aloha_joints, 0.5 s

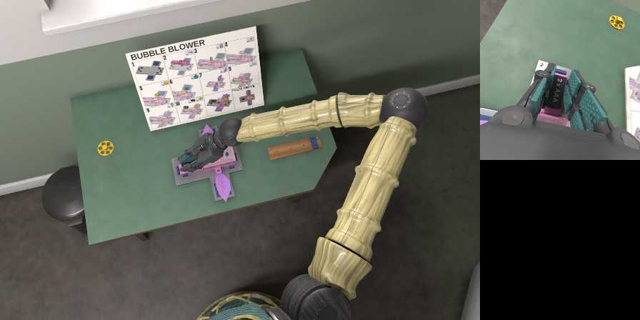R joints 113 67 43 121 109 24 -33, 646 -234 807, 27 62 -74, 92 -40 0, 25. Torso joints 579. Base. Camera 155 -78 2141, 28 -21 -94, -61 -79 0
[1.980, 1.169, 0.752, 2.114, 1.901, 0.426, -0.582, 0.22, 0.579, 0.000, 0.000, 0.000]

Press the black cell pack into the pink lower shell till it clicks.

[1.965, 1.164, 0.751, 2.107, 1.900, 0.416, -0.589, 0.12, 0.579, 0.000, 0.000, 0.000]
